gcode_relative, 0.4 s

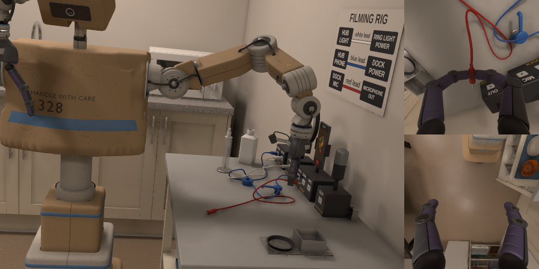R 391 -120 297, 0 0 -100, 0 100 0, 126, tips 0 -74 146, 0 74 147. L 221 639 91, 0 0 -100, -89 45 0, 4, tips 0 11 129, 0 -10 129. Base. Camera 1356 180 533, -95 15 -26, 13 99 11

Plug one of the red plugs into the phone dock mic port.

T1 G91 G1 X-0.1 Y0.3 Z0.1
T2 G91 G1 X-10.9 Y10.4 Z-4.5 A-0.1 B-0.3 C4.2 S0.0
